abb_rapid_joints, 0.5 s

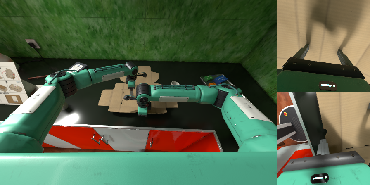R joints 64 24 -88 114 65 -92 3, 429 -26 54, -1 0 -100, 100 -6 -1, 0. L joints 72 15 -92 70 75 -78 -36, 657 44 15, 0 0 -100, -100 5 0, 100. Torso joints 709. Base. Head 0 52. Camera 128 -1 653, 62 0 -79, -1 -100 0
T_ROB_R: MoveAbsJ [63.7,24.0,-88.4,113.8,64.6,-91.5,2.6], vmax, fine, tool0;
T_ROB_R: g_MoveTo 0.0;
T_ROB_L: MoveAbsJ [72.0,15.2,-92.2,70.4,75.4,-77.9,-35.9], vmax, fine, tool0;
T_ROB_L: g_MoveTo 100.4;
Set_torso [708.9];
Set_base [0.0,0.0,0.0];
Set_head [-0.3,51.9];

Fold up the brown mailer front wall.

T_ROB_R: MoveAbsJ [60.4,24.0,-91.1,115.4,59.4,-89.9,5.2], vmax, fine, tool0;
T_ROB_R: g_MoveTo 0.2;
T_ROB_L: MoveAbsJ [71.5,15.1,-92.6,70.4,75.0,-77.4,-35.7], vmax, fine, tool0;
T_ROB_L: g_MoveTo 101.0;
Set_base [0.0,0.1,0.0];
